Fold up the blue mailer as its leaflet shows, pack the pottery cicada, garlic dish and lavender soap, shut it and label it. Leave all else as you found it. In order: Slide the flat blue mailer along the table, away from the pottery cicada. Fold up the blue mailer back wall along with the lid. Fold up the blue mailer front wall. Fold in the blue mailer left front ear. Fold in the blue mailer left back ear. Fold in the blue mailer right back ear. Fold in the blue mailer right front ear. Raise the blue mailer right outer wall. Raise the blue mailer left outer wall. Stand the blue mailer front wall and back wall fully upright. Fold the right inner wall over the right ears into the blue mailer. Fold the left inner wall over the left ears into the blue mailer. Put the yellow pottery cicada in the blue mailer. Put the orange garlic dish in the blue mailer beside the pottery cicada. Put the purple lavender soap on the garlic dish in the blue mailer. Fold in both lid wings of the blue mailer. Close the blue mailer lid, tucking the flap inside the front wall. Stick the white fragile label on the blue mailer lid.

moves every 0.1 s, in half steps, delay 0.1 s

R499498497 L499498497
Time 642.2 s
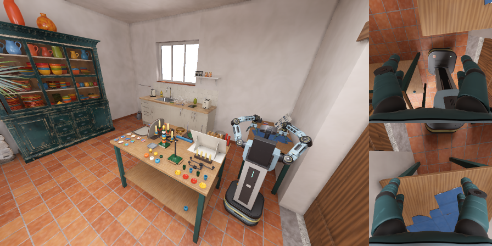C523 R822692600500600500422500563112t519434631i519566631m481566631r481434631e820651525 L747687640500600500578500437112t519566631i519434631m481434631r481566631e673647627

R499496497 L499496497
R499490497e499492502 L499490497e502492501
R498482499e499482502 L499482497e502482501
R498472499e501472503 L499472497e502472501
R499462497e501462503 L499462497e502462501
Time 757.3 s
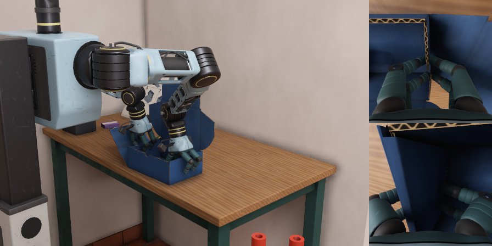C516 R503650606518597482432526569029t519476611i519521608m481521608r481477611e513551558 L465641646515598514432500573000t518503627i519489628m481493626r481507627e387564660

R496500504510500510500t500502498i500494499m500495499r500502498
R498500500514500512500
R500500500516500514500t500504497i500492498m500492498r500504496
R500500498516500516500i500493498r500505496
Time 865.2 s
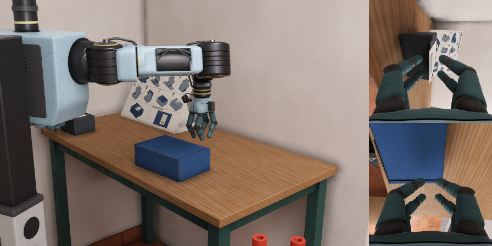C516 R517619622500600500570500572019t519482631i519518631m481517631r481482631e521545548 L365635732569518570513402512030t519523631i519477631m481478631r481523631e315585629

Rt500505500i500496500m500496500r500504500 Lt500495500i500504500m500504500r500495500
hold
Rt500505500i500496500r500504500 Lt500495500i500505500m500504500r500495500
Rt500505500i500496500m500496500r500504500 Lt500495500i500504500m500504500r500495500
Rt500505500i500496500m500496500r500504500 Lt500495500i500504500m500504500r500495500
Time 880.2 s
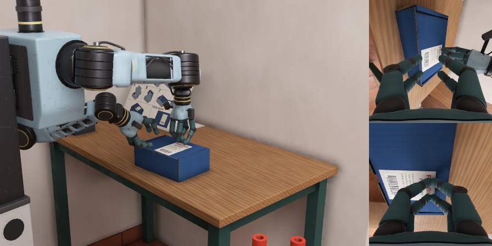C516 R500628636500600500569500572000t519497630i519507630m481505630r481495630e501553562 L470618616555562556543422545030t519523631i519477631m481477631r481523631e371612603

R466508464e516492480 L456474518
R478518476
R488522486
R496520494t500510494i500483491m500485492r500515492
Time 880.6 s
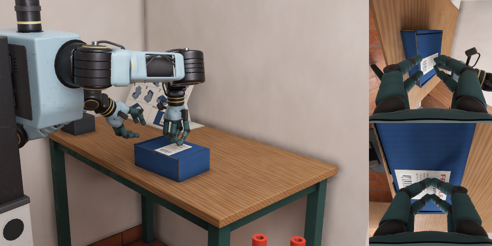C516 R495628630501600500569499572000t519497630i519507631m481505630r481495630e504551558 L461612620555562556543421544030t519523631i519477631m481477631r481523631e364612606

Rt500504498i500493497m500495498r500505498
Rt500503499i500495498m500496499r500504498
Rt500508497i500488495m500489495r500511495
Rt500513494i500482491m500482491r500518491
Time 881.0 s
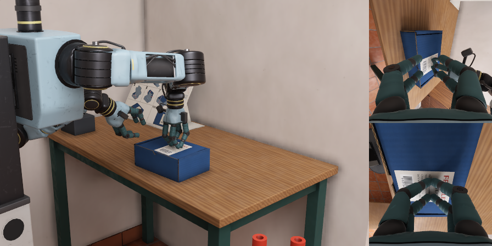C516 R494630630500600501569499572000t519496631i519507630m481506630r481494630e504552557 L461612620554562557543421544030t519523631i519477631m481477631r481523631e364612606

Ri500481491
R496504498t500509495i500484492m500486492r500515492
Rt500489502i500505501m500507501r500494501
R494504496t500463504i500536504m500537504r500463504
R494504494t500450502i500546503m500546503r500448501
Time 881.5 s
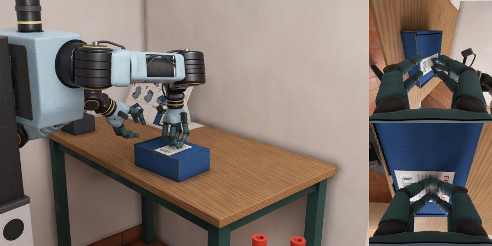C516 R494630630500600501569500572000t519493631i519508630m481508630r481493631e504552557 L461612620554562557543422544030t519523631i519477631m481477631r481523631e365612606

R494506492t500451498i500553497m500553497r500449497
R498512494t500471495i500548492m500547492r500468495
R500512496t500490497i500538489m500535489r500488497
R498504496t500500499i500522492m500507498r500499500
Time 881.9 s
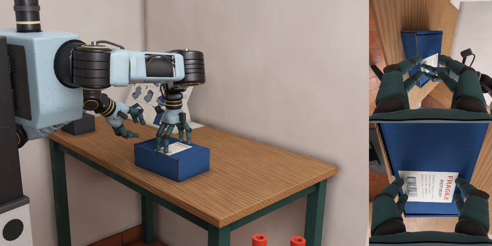C516 R493631629500600501569499572105t519440631i519561630m481562630r481441631e505552557 L461612620554562557543422544030t519523631i519477631m481477631r481523631e365612606

R494498494t500503501i500510496m500496502
Ri500493503m500489505
Ri500485506m500491504
R498500498i500485506m500492503
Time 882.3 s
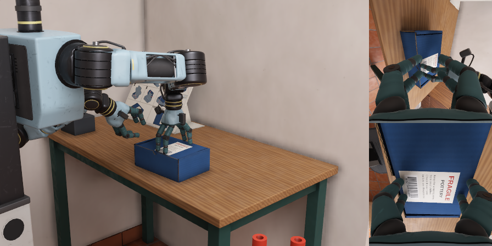C516 R493631628500600500569500572112t519442631i519571626m481564629r481442631e505552556 L461612620554562557543421544030t519523631i519477631m481477631r481523631e365612606

Rm500492502
Ri500494502m500492502
R498498496t500495500i500499502m500496502r500496500 Lt500504500i500497500m500496500r500504500
R498476496t500494500i500501502m500499503r500494500 L488490504t500516500i500485500m500485500r500516500
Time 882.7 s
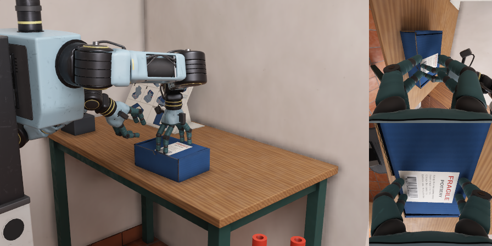C516 R493631628501600500569499572103t519442631i519562630m481561630r481442631e505552556 L461612620554562557543422544030t519523631i519477631m481477631r481523631e365612606

R500444494i500502501m500500502 L476478512t500527500i500473500m500473500r500527500
R514424474m500502501 L466470520t500533500i500464500m500465500r500535500e480502508
R532420444m500503499 L460466522t500526500i500471499m500471499r500529499
R550426416m500503499 L460466522t500516500r500518499
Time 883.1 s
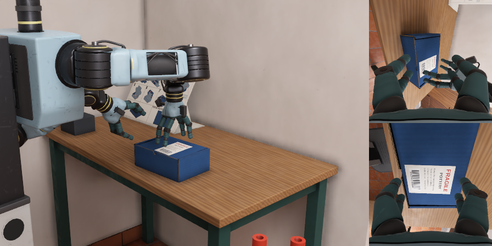C516 R494622626500600500569499572111t519436631i519563632m481561633r481436631e507548554 L457609623554562557543421544090t519554632i519448633m481448632r481552632e363612607

R560430400 L462466520
R564432394 L472474516
R564436394m500501499 Lm500499500
R546452420
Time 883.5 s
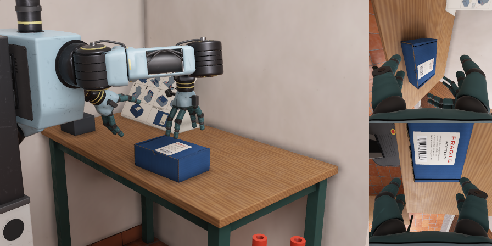C516 R505610610500600501569499572111t519436631i519564632m481563632r481436631e514542537 L451604626554562556543422544112t519564632i519436631m481436631r481564631e359612609

R526472454
hold
hold
hold
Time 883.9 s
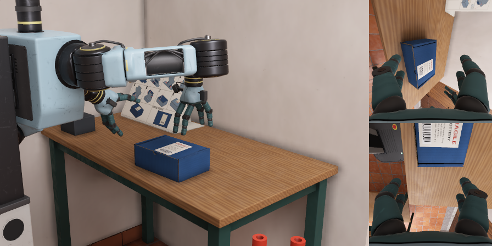C516 R510606602500600500569500572111t519436631i519564632m481564631r481436631e517540526 L451604626554562557543422544112t519564632i519436631m481436631r481564631e359612610

hold
hold
hold
L496500498
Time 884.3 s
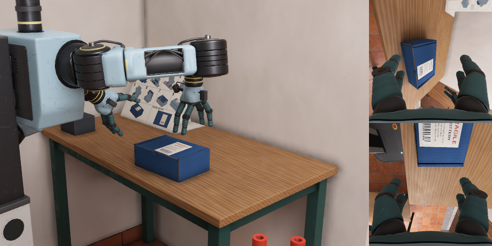C516 R510606602500600500569500572111t519436631i519564632m481564631r481436631e517540526 L451604626554562557543421544112t519564632i519436631m481436631r481564631e359612610

L496500498
hold
hold
hold
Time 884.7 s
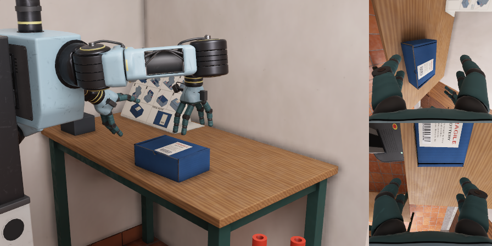C516 R510606602500600500569500572111t519436631i519564632m481564631r481436631e517540527 L451604626554562557543422544112t519564632i519436631m481436631r481564631e359612609

done
